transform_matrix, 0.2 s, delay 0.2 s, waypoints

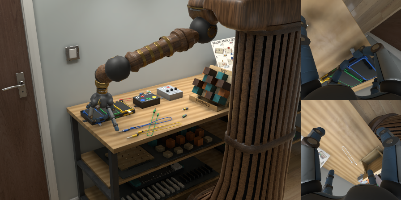R 411 -496 283, 0 0 -100, 0 100 0, 195, tips 0 -110 179, 109 0 179, 0 109 179, -109 0 179. L 525 574 33, 12 2 -99, -13 99 0, 26, tips 0 23 163, 146 0 158, 0 -22 163, -145 0 159. Base. Camera -1158 1356 938, 77 -51 -39, -55 -83 -1
right matrix: -1.000 0.000 -0.002 0.411 0.000 1.000 -0.001 -0.496 0.002 -0.001 -1.000 0.283; gripper: 0.195; thumb: 0.000 -0.110 0.179; index: 0.109 0.000 0.179; middle: 0.000 0.109 0.179; ring: -0.109 0.000 0.179
left matrix: -0.984 -0.125 0.124 0.525 -0.124 0.992 0.017 0.574 -0.125 0.002 -0.992 0.033; gripper: 0.026; thumb: 0.000 0.023 0.163; index: 0.146 0.000 0.158; middle: 0.000 -0.022 0.163; ring: -0.145 0.000 0.159
base: 0.000 0.000 0.000

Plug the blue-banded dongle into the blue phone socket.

right matrix: -1.000 0.000 -0.001 0.411 0.000 1.000 -0.001 -0.496 0.001 -0.001 -1.000 0.283
left matrix: -0.974 -0.223 0.037 0.523 -0.223 0.975 0.004 0.574 -0.037 -0.004 -0.999 0.056; gripper: 0.027; index: 0.146 0.000 0.157; middle: 0.000 -0.024 0.163; ring: -0.146 0.000 0.158
